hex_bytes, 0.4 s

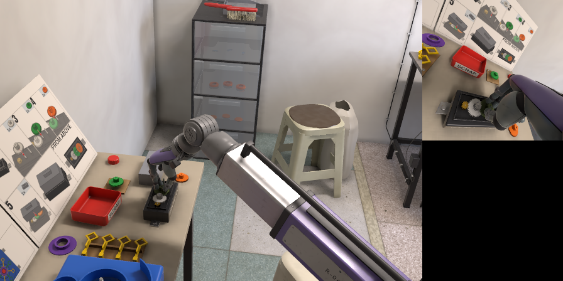R -109 763 1012, 0 100 0, -85 0 53, 7, tips 15 37 121, 24 59 122, 6 59 123, -8 30 73, -18 31 65. Base. Camera 827, 2 52 85, 100 -3 0

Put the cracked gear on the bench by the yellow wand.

8007FD78D800800800FFF8008008008008008008008008008017FC7F4800800800800800800
